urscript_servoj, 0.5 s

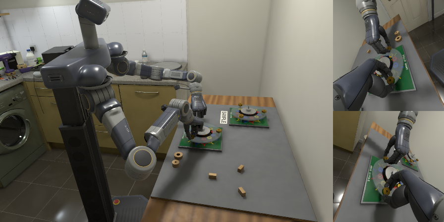R joints 48 57 -87 108 56 -65 5, 444 -59 75, 1 0 -100, 62 79 0, 17, tips 14 31 124, 24 63 125, 6 62 125, -10 41 58, -21 40 53. L joints 41 67 -83 84 94 -69 -51, 483 86 74, 0 0 -100, -6 100 0, 17, tips 16 -31 123, 24 -64 125, 6 -62 125, -9 -40 59, -21 -40 53. Torso joints 613. Base. Camera 345 -1016 707, -1 89 -45, 100 -2 -6
servoj([0.8291, 1.0034, -1.5241, 1.8863, 0.9762, -1.1287, 0.0847]) # right
rq_move(211) # right
set_thumb([0.014, 0.031, 0.124]) # right
set_index([0.024, 0.063, 0.125]) # right
set_middle([0.006, 0.062, 0.125]) # right
set_ring([-0.010, 0.041, 0.058]) # right
set_little([-0.021, 0.040, 0.053]) # right
servoj([0.7213, 1.1668, -1.4470, 1.4624, 1.6416, -1.2094, -0.8860]) # left
rq_move(210) # left
set_thumb([0.016, -0.031, 0.123]) # left
set_index([0.024, -0.064, 0.125]) # left
set_middle([0.006, -0.062, 0.125]) # left
set_ring([-0.009, -0.040, 0.059]) # left
set_little([-0.021, -0.040, 0.053]) # left
set_torso([0.613])
set_base([0.000, 0.000, 0.0000])

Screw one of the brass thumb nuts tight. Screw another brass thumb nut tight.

servoj([0.5270, 0.8352, -1.4629, 1.9636, 0.2618, -1.6945, 1.1747]) # right
rq_move(251) # right
set_thumb([0.017, 0.051, 0.117]) # right
set_index([0.023, 0.055, 0.122]) # right
set_middle([0.006, 0.053, 0.121]) # right
set_ring([-0.010, 0.041, 0.057]) # right
set_little([-0.021, 0.041, 0.052]) # right
servoj([0.4033, 1.2629, -1.3987, 1.0320, 1.8536, -1.6706, -1.7284]) # left
rq_move(249) # left
set_thumb([0.016, -0.050, 0.117]) # left
set_index([0.023, -0.056, 0.122]) # left
set_middle([0.006, -0.053, 0.121]) # left
set_ring([-0.010, -0.041, 0.057]) # left
set_little([-0.021, -0.041, 0.051]) # left
set_torso([0.615])
